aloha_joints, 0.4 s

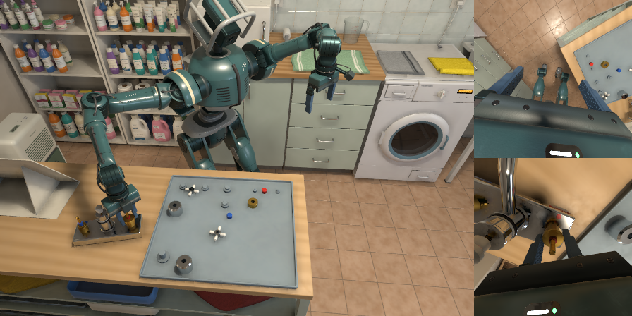R joints 51 108 -68 93 101 -75 165, 272 -620 929, 0 0 -100, -1 100 0, 38. L joints 122 18 -96 69 -63 104 -127, 494 86 1191, 0 0 -100, 0 -100 0, 110. Torso joints 382. Base. Camera 1053 -779 1837, -56 48 -68, 66 75 -2
[2.132, 0.313, -1.677, 1.203, -1.092, 1.823, -2.219, 1.00, 0.898, 1.879, -1.180, 1.616, 1.756, -1.310, 2.888, 0.34, 0.382, 0.000, 0.000, 0.000]

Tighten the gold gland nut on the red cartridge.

[2.132, 0.312, -1.677, 1.202, -1.092, 1.823, -2.219, 1.00, 0.897, 1.880, -1.179, 1.616, 1.756, -1.309, 2.905, 0.48, 0.382, 0.000, 0.000, 0.000]
